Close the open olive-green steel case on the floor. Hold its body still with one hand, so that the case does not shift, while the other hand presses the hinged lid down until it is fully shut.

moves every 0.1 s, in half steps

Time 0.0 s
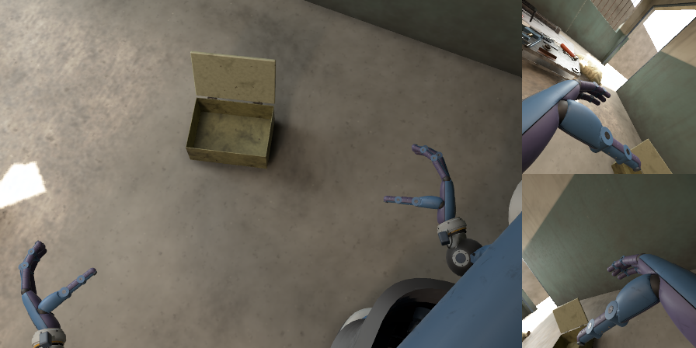C568 R569825379419513557553476581116t515473639i523611642m506611642r489611637e696764293 L382805326542505590590494458116t515527639i523389642m506389642r489389637e480801196

R500496500 L500496500
Lt508495502i500496499m500499500
Lt539472504i501482493m500490500r500495499
L501496497t567433490i502471487m499466495r498480496
Lt563400465i503460475m499458490r495466488
Lt518388446i502475483m498458482r493460480
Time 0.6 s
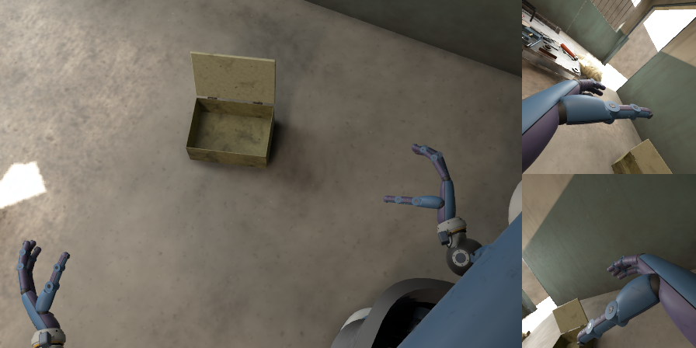C568 R569825379419513557553476581116t515473639i523611642m506611642r489611637e696764293 L382805326542505590590494458092t584465630i525359628m505357638r487368633e479801196

Lt483418455i501487489m499474483r495474484
Lt473457477i501492491m499485487r497487489
Lt483486494m500493492r499493493
Lt490494498
R501504497e495508487 L502506499t494497499m500498498e506508509
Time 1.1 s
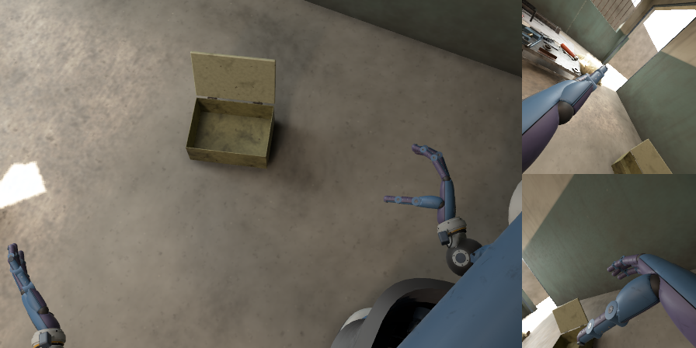C568 R569825379419513557553476581116t515473639i523611642m506611642r489611637e696764293 L382805326542505590590494458032t565382585i527340611m504329618r482337612e480801196

R505518496e488520464 L504524499t498498499i500499500e512528515
R507534497499500498500e485536450 L506544498499500498500t500500499e517552515
R506544498e480546450 L506554498e515566516
R503552497e478550455 L502556499e513566516
R502548499500500500500e480548465 L500546500500500500500t498499500i500499499e507560512
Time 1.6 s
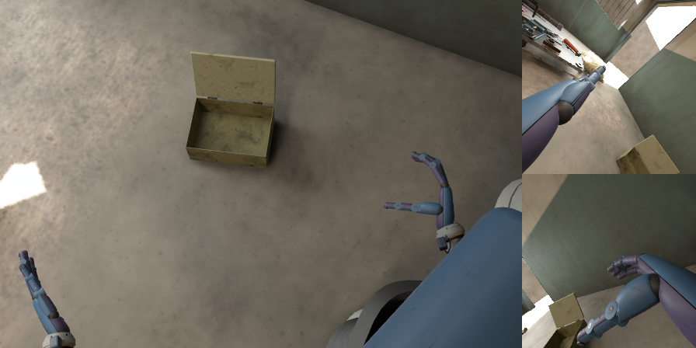C568 R571836378419514556552476582116t515473639i523611642m506611642r489612637e692773281 L383819325542506590590492458032t563380583i527339611m504328618r482337612e483814200

R500538500e483544472 L500534500t500499500e503558507
R500536500e486542475 L502532499t501500500i500501500e502558506
R499536498e484542476 L502534499i500501501e501558504
R498534501e484542476 L498530501e500556504
R496532501501500502500e481544473 L496526501t499500500e498556505
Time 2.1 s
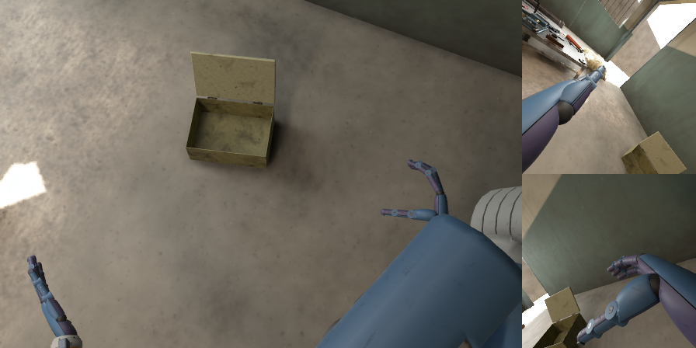C568 R571847378419515556552476582116t515473639i523611642m506611642r489612637e688785274 L383830325543506590590492458032t563380583i527339611m504328618r482337612e484829201

R496526501e479544469 L496514501503500501500e495556504
R494512502501500502500e479534469 L496498501e493540503
R494498502e482520477 L496486501501500502500e495516504
R498494501 Le498498505
R504500499
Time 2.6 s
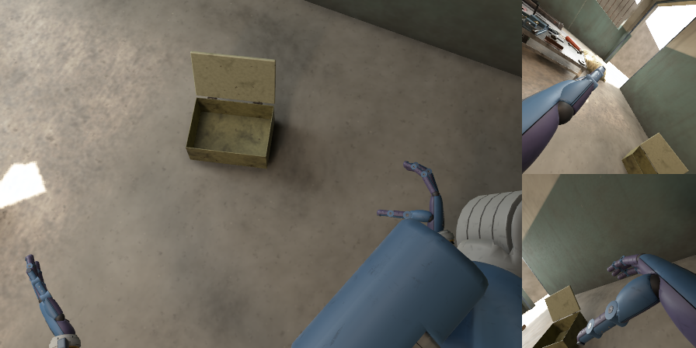C568 R569850379419513556553476582116t515473639i523611642m506611642r489612637e684791268 L382829326542506590591494458031t562380583i527339611m504328618r482337612e482837201

hold
hold
Le490496487
Le475490463
Le462482446
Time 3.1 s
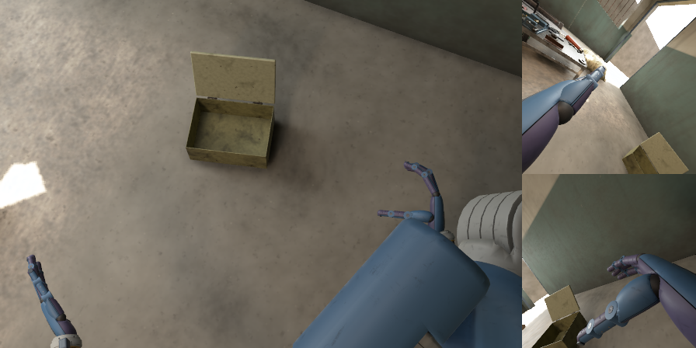C568 R569851379419513557553476582116t515473639i523611642m506611642r489612637e684791268 L382830326543506590590494458031t562380583i527339611m504328618r482337612e480836198

Le458478441
Le455476447
Le457474450
Le457472455
Le458470458
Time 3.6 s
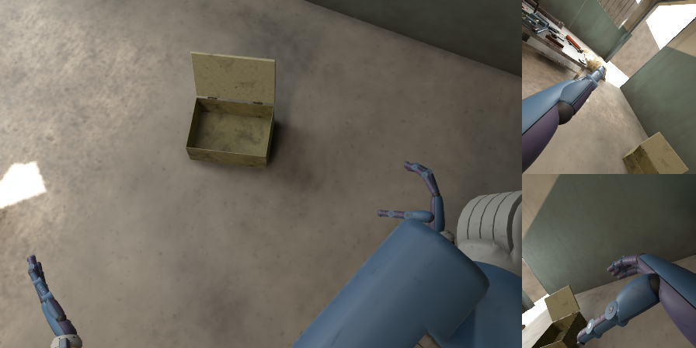C568 R569851379419513557553476582116t515473639i523611642m506611642r489612637e684791268 L382831326542505590590493458031t562380583i527339611m504328618r482337612e468829183

Le459470462
Le461470466
L500496500501500502500e460470470
Le464470473
Le465470477
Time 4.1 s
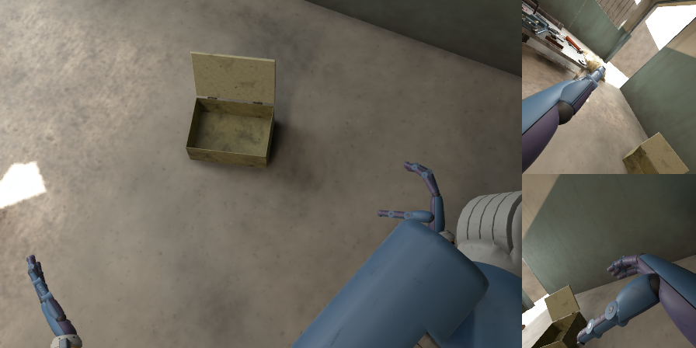C568 R569851379419513557553476582116t515473639i523611642m506611642r489612637e684791268 L382831326542505590591494458031t562380583i527339611m504328618r482337612e457821173

R499498503t500501501i500499500m500499500r500499500 L503498501e471472481
R489500521498494501500t500504502i500495500m500495500r500495500e518504557 L520506512497500499500e489488494
R477504546496484500500t500507502i500492500m500492500r500492500e542500623 L540514525495500498500
R465506565493478498500t500509502i500490500m500490500r500490500e541500656 L557520536494502496500
R461504575490476497500t500510501i500490500m500489500r500489500e524504639 L562520538494502496500
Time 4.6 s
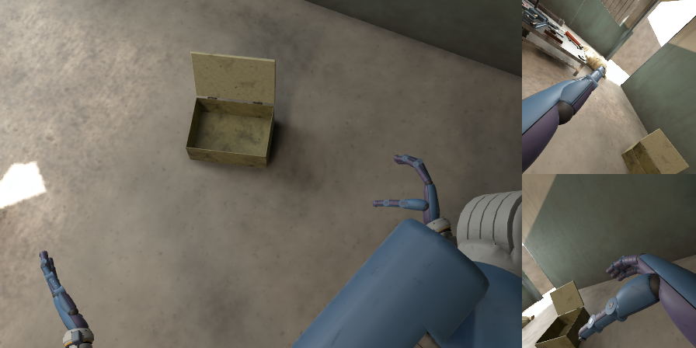C568 R564852387414515548544478587109t515479641i523603642m506603642r489604637e690791289 L389834330543507590590491458031t562380583i527339611m504328618r482337612e453817171

R460504584488476496500t500509503i500489500m500489500r500489500e508508619 L570524541492500497500
R457506592486474497500t500510501i500489500m500489500r500489500e501508618 L580530544490500495500
R455506599484474498500t500511500i500489500m500489500r500490500e495506624 L585526548491502495500
R455504604481476497500t500511499i500489500m500489500r500489500e489502625 L588528549491502495500
R456506603479478495500i500489500m500489500r500489500e483500622 L589530547491502495500
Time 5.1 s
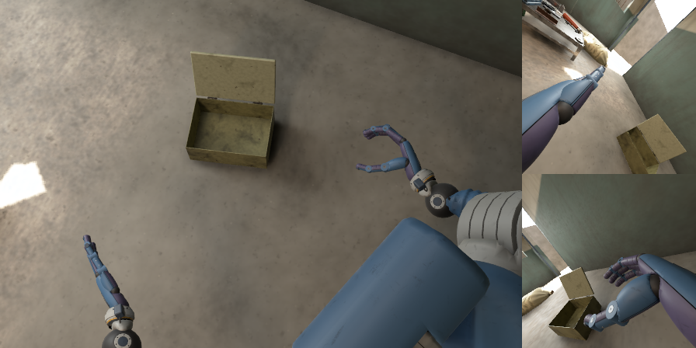C568 R552855411405522524522491597075t515495644i523585642m506585642r490586637e691792323 L411843343544511589589484458031t562380583i527339611m504328618r482337612e442807172

R454502602478478494500i500489500m500489500r500489500e478496625 L586524544490502495500
R456506601476480492500t500505498i500490500m500489500r500489500e475486628 L590534542489502494500
R455502604476482492500t500504500i500495500m500495500r500495500e468472643 L585528542490502495500
R456502601476484492500t500507501i500496500m500496500r500496500e465448662 L588528543490502495500
R460504595475486491500t500509501e458428673 L584528540490502495500
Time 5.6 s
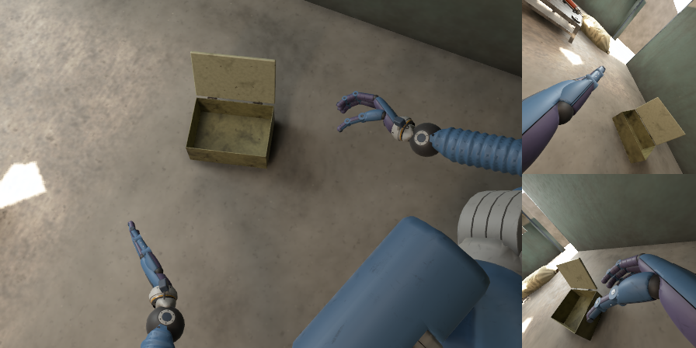C568 R539858438404529499503513599055t515503643i523572642m506572642r490573637e683787359 L435852355545517588588475460031t562380583i527339611m504328618r482337612e426793187

R458502591474486489500t500501500m500499500 L581524541490502497500
R458502590473486487500t500510502i499493499m500496499 L581526541492502497500
R457502588475488486500t500501500i500499500m500499500 L581524543491502495500
R455504588474488484500t500504500i500501500 L583528543490502495500
R453502589474488482500t500502500i500501500m500501500 L582526545490502495500
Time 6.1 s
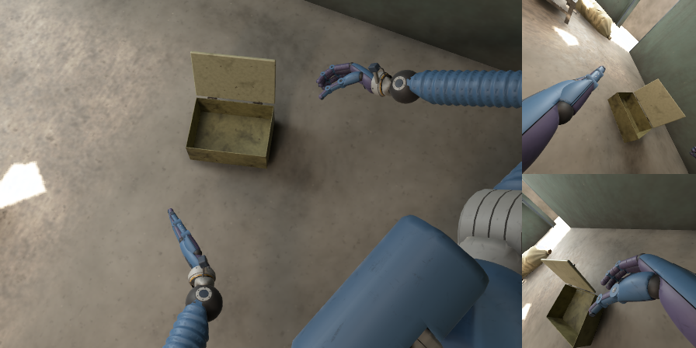C568 R527860461409536479493537593044t515510644i523569642m506569642r490572637e666768398 L457860366547522586586468461031t562380583i527339611m504328618r482337612e425792205

R461500575478492483500t500514501i500494498m500497499 L569522540492500497500
R471498558483494483500t500501500i500501500m500501500 L555516532495500498500e512506558
R474498549485494484500 L547516527495502498500
R473496547486494486500e436484544 L545512527495502498500
R474498544487494488500e444508528 L545516527494500496500
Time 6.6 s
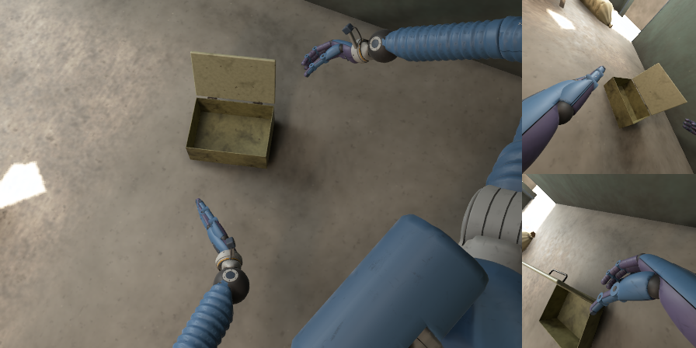C568 R518862477416542466493554584042t515513644i523570642m506570642r490572637e646755419 L473866375549525584585463462031t562380583i527339611m504328618r482337612e428793219

R473500541486494486500e447524519 L543516528495500498500
R469496542486494486500e449538511 L543512528495500498500
R467500543485494484500e443560503 L547516531495500498500
R462506545485492482500e430580497 L551522538495500498500
R455502550485492482500e414590495 L552520544494502496500
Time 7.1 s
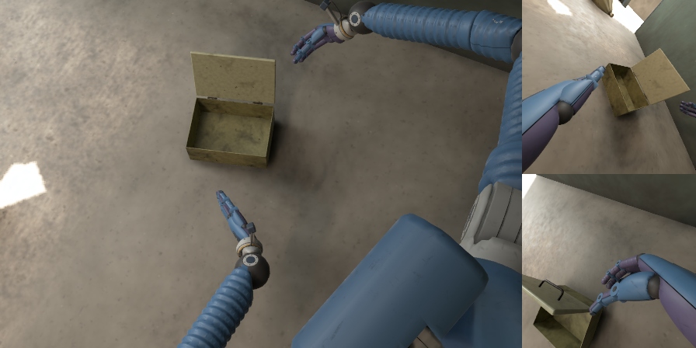C568 R510864489425547454496567574043t515512644i523570642m506571642r490572637e632765421 L485872384549528583584459464031t562380583i527339611m504328618r482337612e434796232

R453504544484492481500e397588495 L548524546494502496500
R451504539484492481500e382578495 L544524547492500497500
R447500536486492480500e367566496 L541522550492500497500
R446504526486490480500e355554497 L534524553495500498500e539500573
R444508516486490480500e347540498 L526528556495500498500e532470597
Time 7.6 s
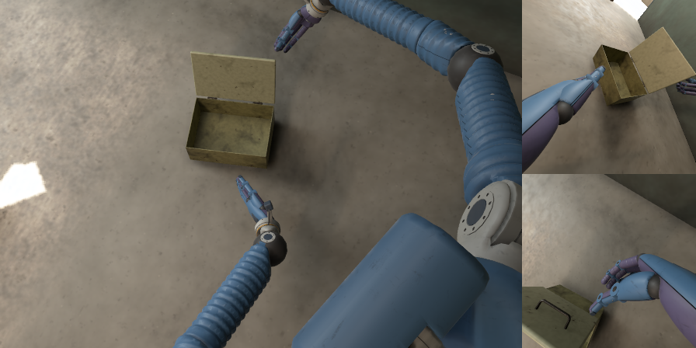C568 R497866499438551441504578563043t515512644i523570642m506571642r490572637e602783421 L497880398551530580581454465031t562380583i527339611m504328618r482337612e443798250

R447504508487492484500e359522495 L512522553493500498500e520436617
R457500500490492487500e381506497 L499512546493500498500e518424611
R476500494496494491500 L495508526e516448575
R491496495 Le510478537
R499494498
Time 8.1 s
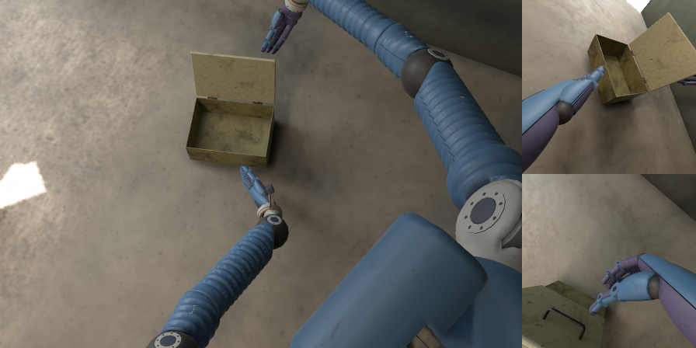C568 R489868500447552433509582557043t515512644i523570642m506571642r490572637e581785421 L498885407552532579581451467031t562380583i527339611m504328618r482337612e447784270

R499494498500500500500
R499494498
hold
L499496498
hold
